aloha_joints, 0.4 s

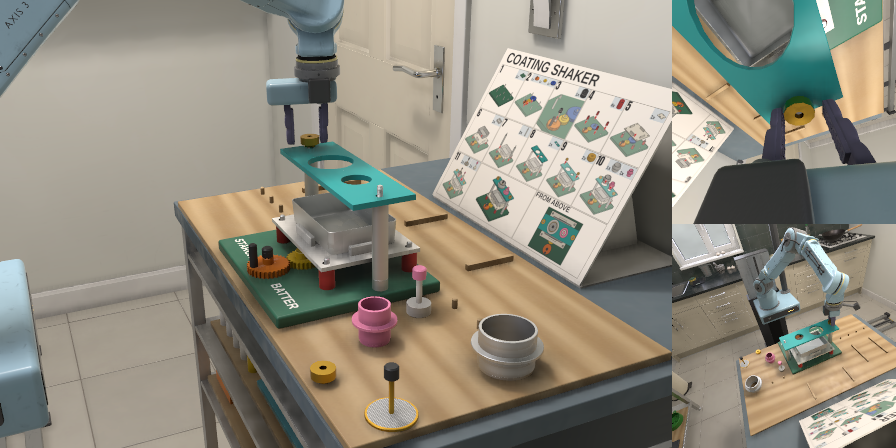R joints -36 47 -33 76 5 76 87, 637 187 1043, 1 0 -100, -95 31 -1, 39. Torso joints 578. Camera 200 -891 1367, 36 85 -38, 92 -40 -2
[-0.633, 0.818, -0.584, 1.334, 0.088, 1.319, 1.519, 0.54, 0.578]

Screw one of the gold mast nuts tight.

[-0.514, 0.779, -0.318, 1.316, -0.107, 1.277, 0.761, 0.54, 0.578]
